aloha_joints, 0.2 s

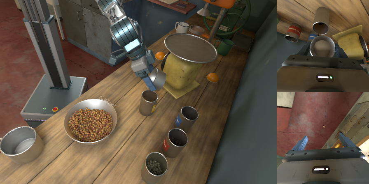R joints 48 0 68 0 -116 0, 725 -239 224, 0 0 -100, 0 100 0, 110. L joints 22 46 75 9 -90 71, 558 731 181, 5 57 -82, -100 8 -1, 82. Torso joints 917. Camera 999 625 576, -68 9 -73, 0 99 12
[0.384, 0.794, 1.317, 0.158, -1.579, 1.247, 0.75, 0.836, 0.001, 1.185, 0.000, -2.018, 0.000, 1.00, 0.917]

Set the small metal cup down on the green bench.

[0.411, 0.817, 1.307, 0.366, -1.752, 1.436, 0.69, 0.836, 0.000, 1.185, -0.001, -2.018, 0.000, 1.00, 0.917]
